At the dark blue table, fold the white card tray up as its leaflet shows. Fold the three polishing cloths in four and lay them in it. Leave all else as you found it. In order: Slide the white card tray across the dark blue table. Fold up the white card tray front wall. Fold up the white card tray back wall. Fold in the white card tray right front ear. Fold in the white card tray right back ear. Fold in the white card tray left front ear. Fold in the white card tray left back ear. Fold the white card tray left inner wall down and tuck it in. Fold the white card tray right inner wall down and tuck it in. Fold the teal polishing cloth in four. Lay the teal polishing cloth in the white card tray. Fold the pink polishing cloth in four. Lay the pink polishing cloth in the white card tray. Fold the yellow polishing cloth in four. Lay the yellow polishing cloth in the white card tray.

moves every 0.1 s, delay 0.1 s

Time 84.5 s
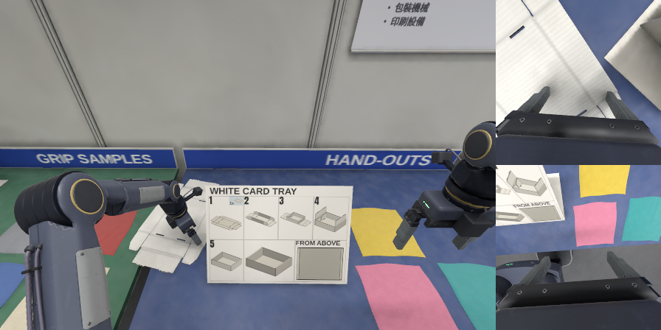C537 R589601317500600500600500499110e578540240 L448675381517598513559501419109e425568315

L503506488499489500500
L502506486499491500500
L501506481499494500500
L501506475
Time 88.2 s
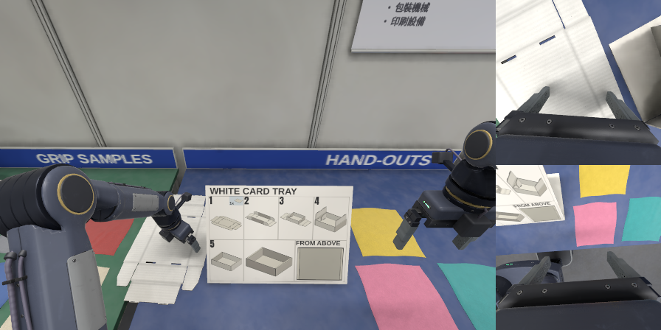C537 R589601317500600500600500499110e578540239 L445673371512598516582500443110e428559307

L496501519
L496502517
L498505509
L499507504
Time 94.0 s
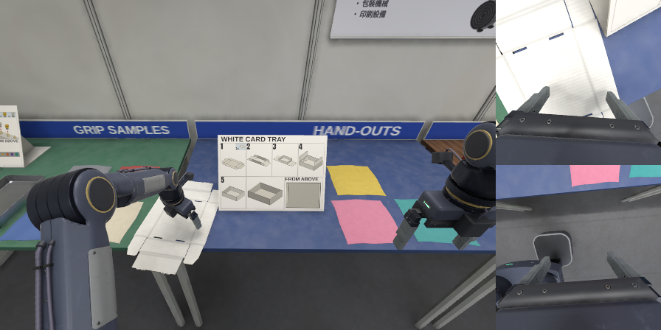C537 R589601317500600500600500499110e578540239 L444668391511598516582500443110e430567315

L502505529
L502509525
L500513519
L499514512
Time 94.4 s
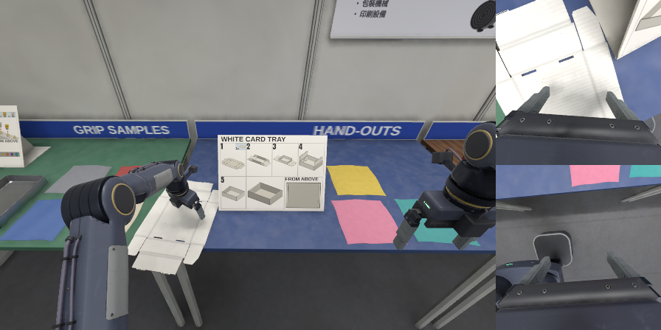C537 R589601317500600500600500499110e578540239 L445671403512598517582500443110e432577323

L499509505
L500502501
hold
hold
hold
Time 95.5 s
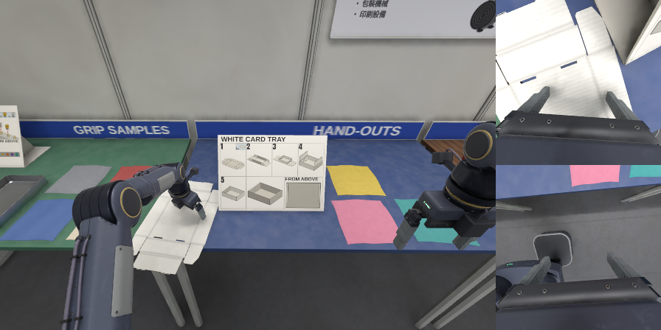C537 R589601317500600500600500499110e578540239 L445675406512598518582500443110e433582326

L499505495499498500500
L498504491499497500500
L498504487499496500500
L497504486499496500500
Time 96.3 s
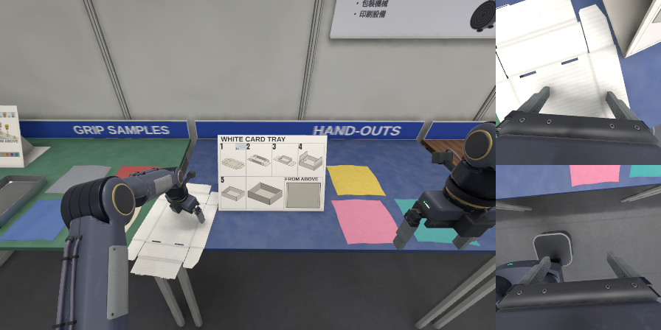C537 R589601317500600500600500499110e578540239 L444675400511598519587500450110e432577323

L496504482499494500500
L497504481499495500500
L498504481499496500500
L498504481498496500500
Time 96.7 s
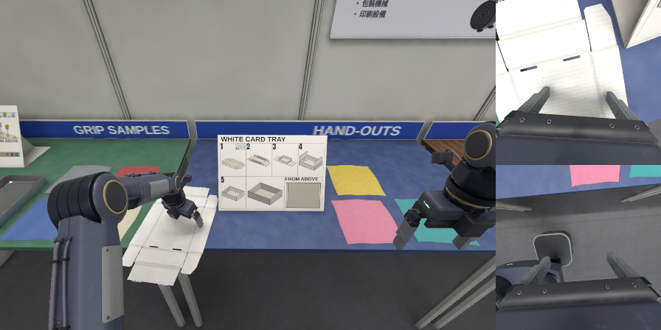C537 R589601317500600500600500499110e578540239 L442675394509597520590500457110e431571319

L498504482498496501500
L498504482
L499504483499497500500
L499504485
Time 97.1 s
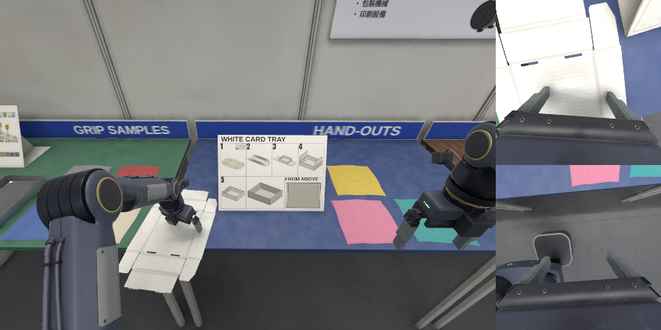C537 R589601317500600500600500499110e578540239 L442675388508598520592500461110e432567316

L499504487499498500500
L499504489
hold
hold
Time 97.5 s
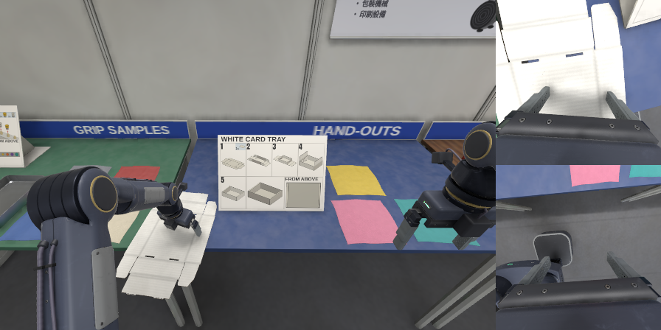C537 R589601317500600500600500499110e578540239 L442675384508597521593500464110e431565314

hold
R491505501500501503497 L499498497
R482510502501501506500 L499492497
R477513503501502508493 L499486499
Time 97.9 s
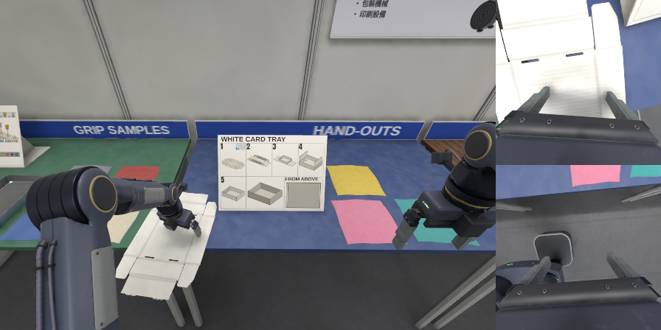C537 R588602317498600500600502498110e578540240 L442675383508598520593500464110e431565314

R475514503501502509488 L499483498
R472516504501502510500 L499483498
R470518504502502511483 L498483496500501500497
R467519505502503512500 L496483494501502500500
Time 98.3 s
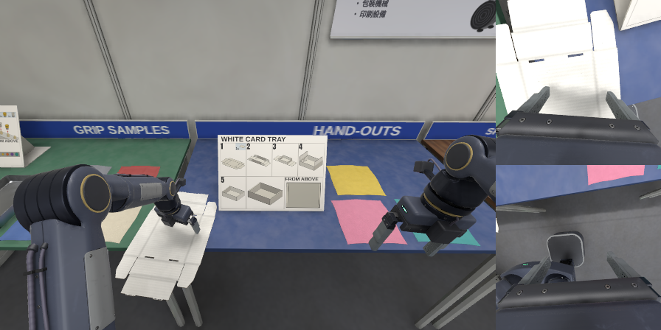C537 R577609319486599501599515496110e578540241 L441669383508598520593500464110e431561311

R466519505502503513486 L493484491501503499492
R464520506502503514500 L490486488501504498500
R461522506502503514494 L488487485501506498494
R459523507502504515500 L486489482502507498500
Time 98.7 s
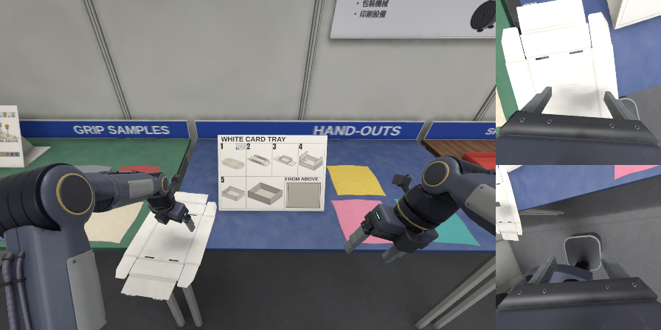C537 R563617322467594505594533492086e578539244 L439662380510597521592499460102e428557305

R460523507502504515493 L485490481502507498494
R459523507502503516500 L485489480502507498500
R457524507502503516493 L484488480502507498494
R457525508502504516500 L484488479502508498500
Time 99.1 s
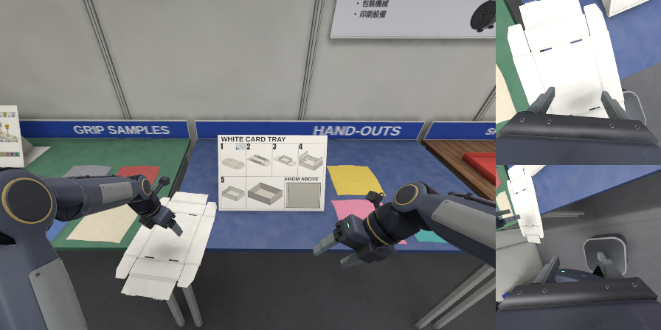C537 R545628326448585509584553489073e578539252 L432658372515596522587498450090e420553297

R457524508503504517493 L484489479502508498494
R456525509503504517500 L484489478502508498500
R456526510503504517496 L483488478502508498494
R459526511504504516500 L483488478502508497500
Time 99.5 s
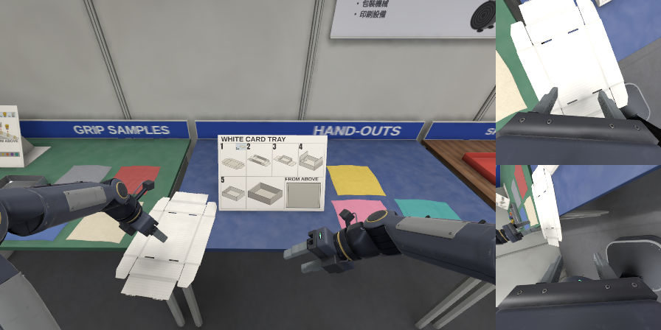C537 R526639330429569515568572486059e576541269 L425653363520595524580498440078e414550287

R461526513505504516495 L484488478502508497494
R461526514506504516500 L484488479503508498500
R463525515506504516496e504542560 L485488480503507498494
R463525515506504516500e500548558 L485489479502507498500
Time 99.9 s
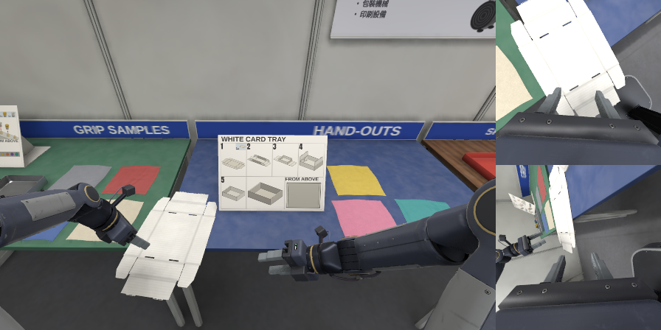C537 R509650336416550523549587488050e579552293 L418648354526593524572497431066e410547277

R464524514506504515497 L485489480502507498495
R466524514505504514500 L485489480502508498500
R469521513505504514496 L486489481502507498495
R469520512505504514500 L487490482501506498500
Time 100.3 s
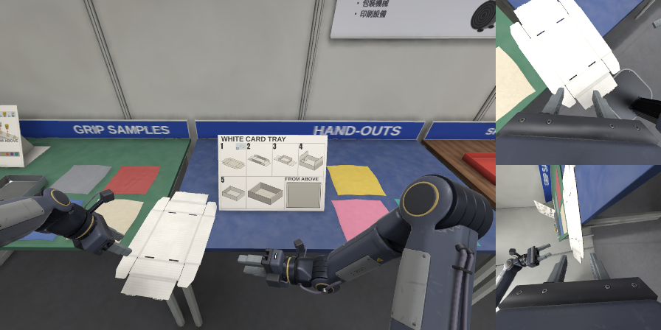C537 R493661342409529530528596492043e578573315 L411643346532592524564498424055e410545269

R471519512505504513497 L488491483501506498496
R474518511504503511500 L488492484502506499500
R475516510504503510500 L489492485502505499497
R475513510503502508500 L490492486501505499500
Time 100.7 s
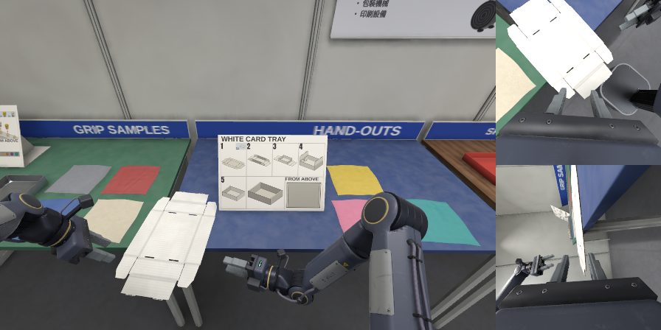C537 R481670347407510536510599497036e573596328 L406639339536590523557498418046e410544264

R477510509502502506500 L491493487501505499497
R479508509 L492493488501504499500
R481505507501501502500 L494494490501503499500
R489502504 L497496493501502499500
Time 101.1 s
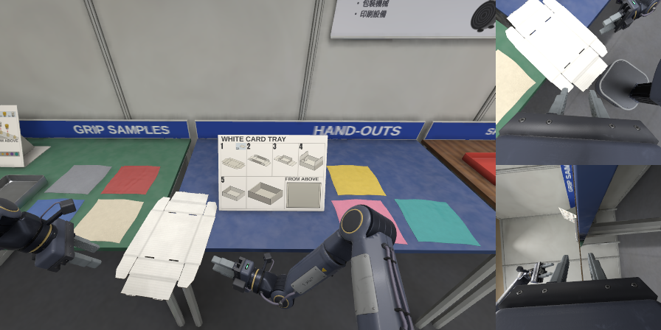C537 R471675352408501539501600500036e567609332 L402637333539589522551499414040e411543262

R497500501500500500500
L500499499
hold
hold
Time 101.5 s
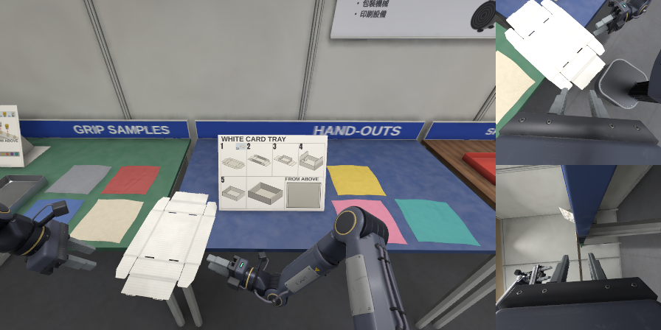C537 R468676353408500539500600500036e564610333 L400636332541589522550499413040e411543261

hold
R501499499 L502499499
R502499499
hold
hold
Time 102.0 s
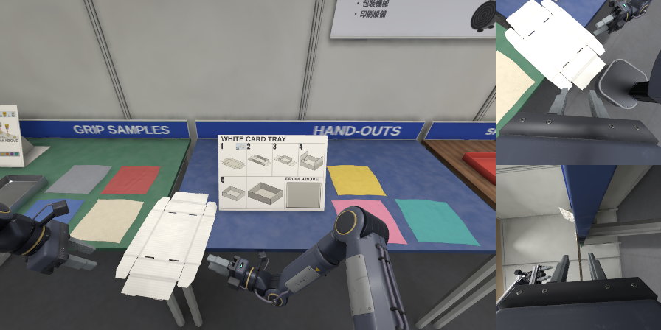C537 R468676353408500539500600500036e564610333 L401636332541589522550499413040e411543261

hold
R495499501500500500496
R490499504500500500492
R485499506
R482499507500500500488
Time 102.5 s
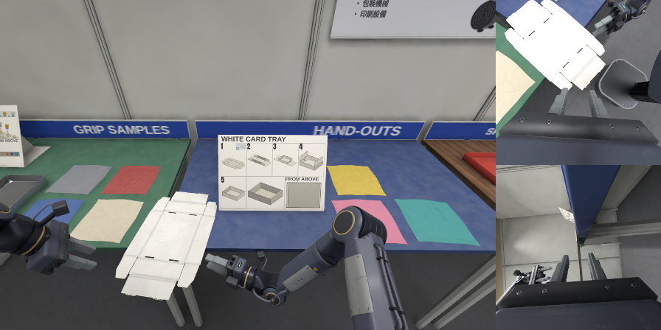C537 R466676354408500539500600500036e563611333 L401636332541589522550499413040e411543261

R482499507
R482499506
R484500505
R487499505
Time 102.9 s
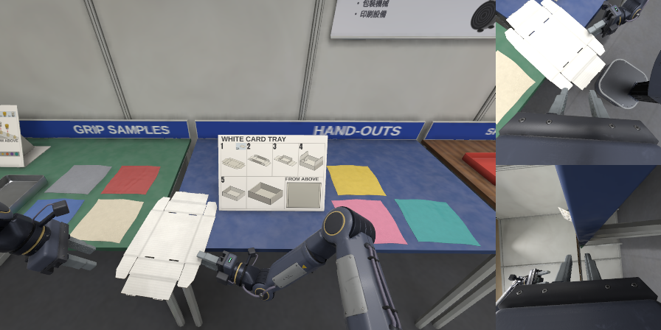C537 R458676357408500539500600500024e557612334 L401636332541589522550499413040e411543261

hold
R499499500500500500497
hold
R501499499500500501476
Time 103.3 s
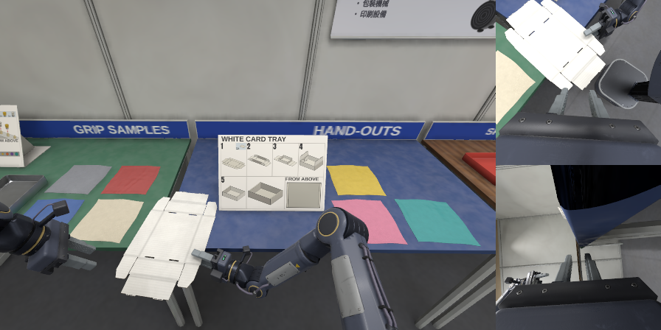C537 R454676359408500539500600500024e555613334 L401636332541589522550499413040e411543261

hold
hold
hold
hold
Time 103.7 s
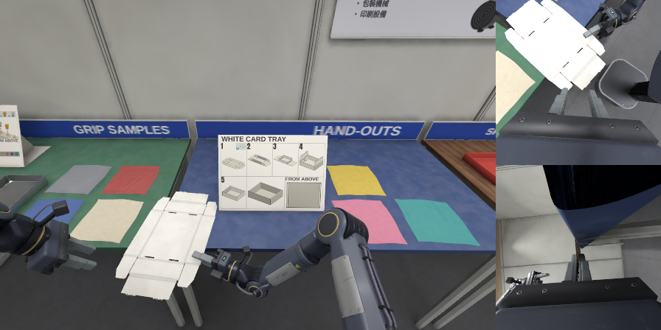C537 R454676359408500539500600500003e555613334 L401636332541589522550499413040e411543261

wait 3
R500499499500500498500
R500499499500500495500
R500499499499500493500
R501498499499500492500
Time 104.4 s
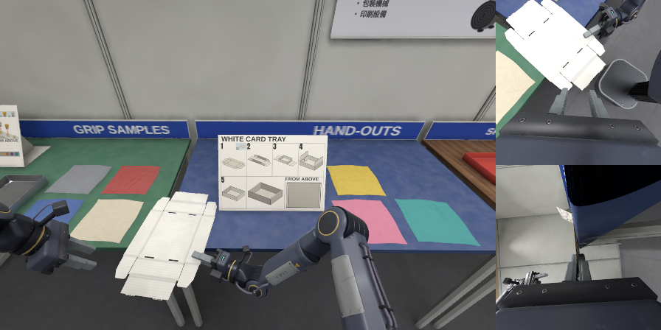C537 R454676358408503539503600500002e554611334 L401636332541589522550499413040e411543261

R501498499499500491500
R501498499499500490500
R500498499499500489500
R500498499499500488500
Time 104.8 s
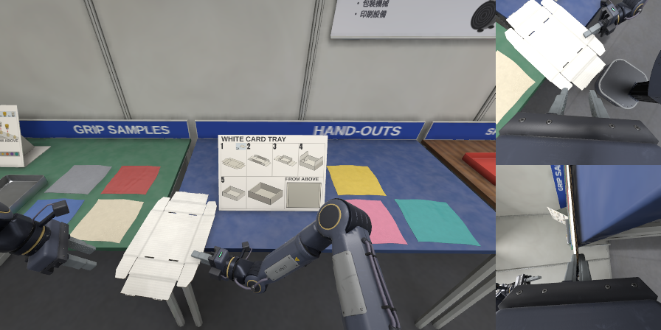C537 R454675358409515539515599498002e553603333 L401636332541589522550499413040e411543261

R500498499498500487500
R500497499498500486500
R500497500498500486500
R500498500498499485500
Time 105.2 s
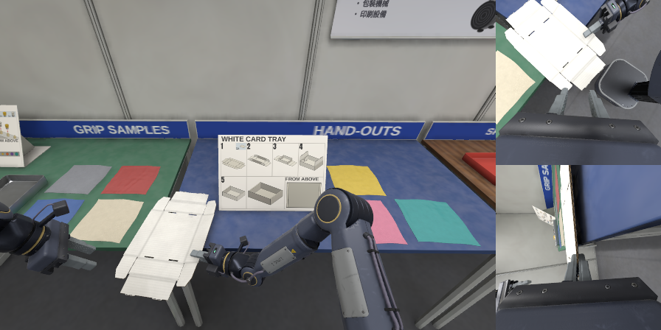C537 R454674358413531539532595495002e549591330 L401636332541589522550499413040e411543261

R500498500498500485500
R500498499498500485500
R499498499498500485500
R499498499498499485500
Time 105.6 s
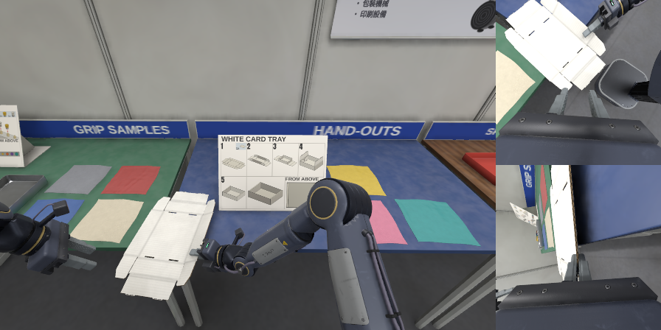C537 R453673359422550537551586492002e541579325 L401636332541589522550499413040e411543261

R499498499498500485500
R499498499498500485500
R499499499498500485500
R499499499498499485500
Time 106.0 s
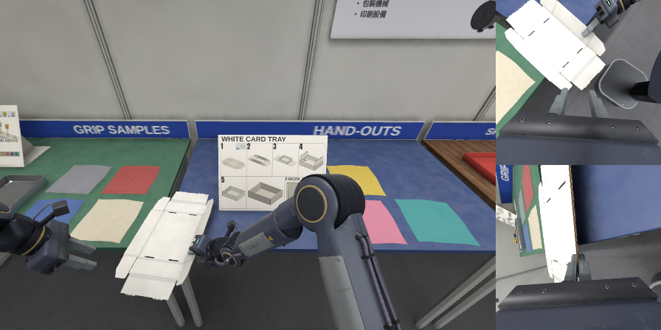C537 R453673359434566536568573490002e533570317 L401636332541589522550499413040e411543261

R500499499498499485500
R500499499498500485500
R499499499499500486500e486498493
R499500499499500485500
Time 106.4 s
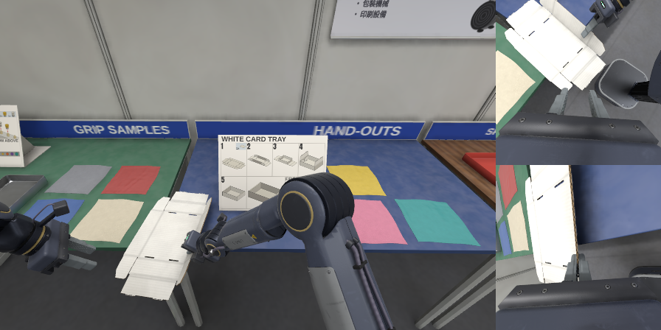C537 R452672359450580533582556488002e524566311 L401636332541589522550499413040e411543261

R499500500498500485500
R499500499498500486500
R499500499498500486500
R499500499498500486500e489510503
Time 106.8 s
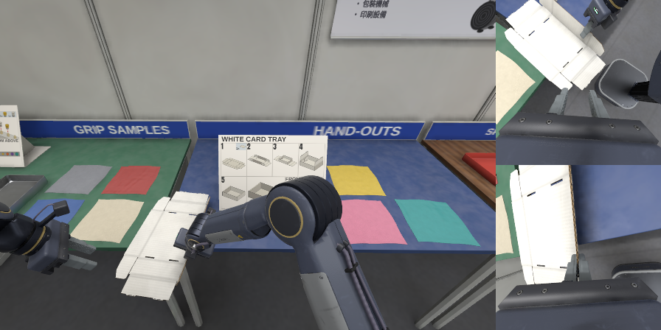C537 R451672359468589531592538487002e520566310 L401636332541589522550499413040e411543261

R500500499498499487500
R500501499498499489500
R499501499498500489500
R499501499499500489500
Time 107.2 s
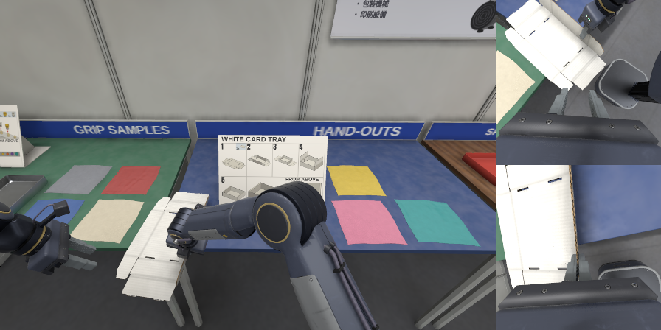C537 R451671359485595529597520486002e515570310 L401636332541589522550499413040e411543261

R499501499499500490500
R500501500498500492500
R500501500498500493500
R500501499499500494500
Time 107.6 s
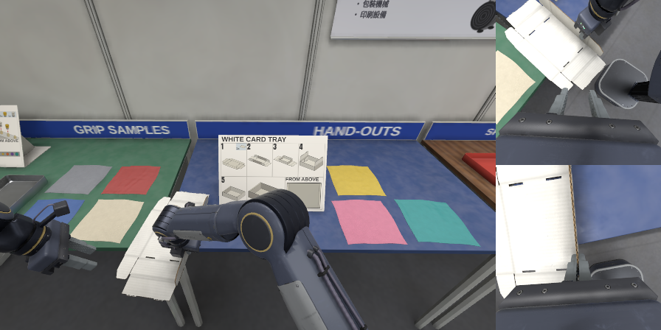C537 R450671359499596527599505486002e509574310 L401636332541589522550499413040e412543261

hold
hold
R501501500500499500500
hold
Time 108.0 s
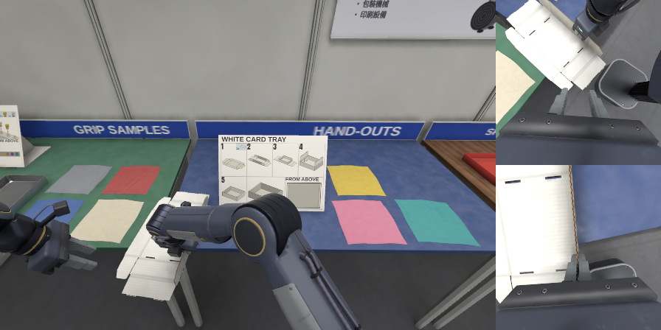C537 R450671359504597526599500486002e507576310 L401636332541589522550499413040e412543261

hold
R501502499500500498500
R500503499499499495500
R500503499498499492500
R500503500498499489500
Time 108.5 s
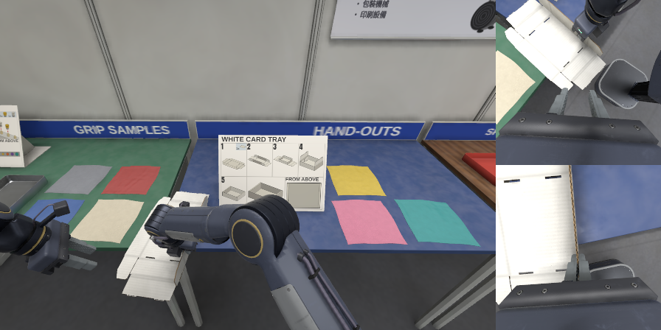C537 R450671359507596526599497486002e505577309 L401636332541589522550499413040e411543261

R499504500498500487500
R499504500498500486500
R499504500498500486500
R499504500497499486500
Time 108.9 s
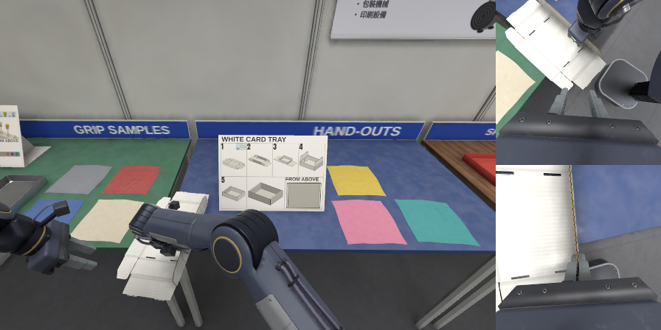C537 R449671359524594523597478486002e497586308 L401636332541589522550499413040e412543261

R499504500498499487500
R499504500498500487500
R500504500499500490500
R501504500499499494500
